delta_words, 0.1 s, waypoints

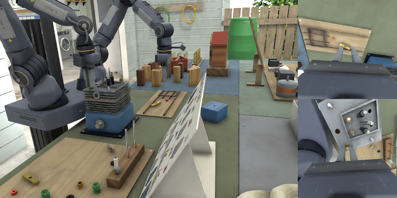R -246 259 927, 0 100 1, 83 0 -56, 13. L 65 308 1151, 0 100 0, -26 0 -96, 26. Base. Camera 462, -2 34 94, 100 5 0

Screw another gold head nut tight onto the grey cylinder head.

R right 0 tipaway 0 open 7 L right 0 tipaway 0 B501500500
